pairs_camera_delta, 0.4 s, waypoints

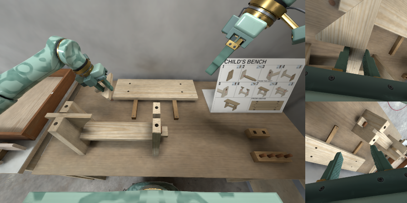R 178 -99 325, -39 65 66, -58 39 -72, 61. L -213 -58 527, 33 50 80, 94 -29 -20, 28. Base. Head 0 52. Camera 1329, 0 -61 -79

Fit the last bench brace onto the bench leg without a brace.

R: position x=-58 y=-18 z=-18 rotation rx=-14.2 ry=+3.8 rz=+21.3 | L: position x=+121 y=-21 z=-99 rotation rx=+1.5 ry=+8.3 rz=-11.6 grip=-10 | base forward=+0 left=+0 turn_left=+0.0
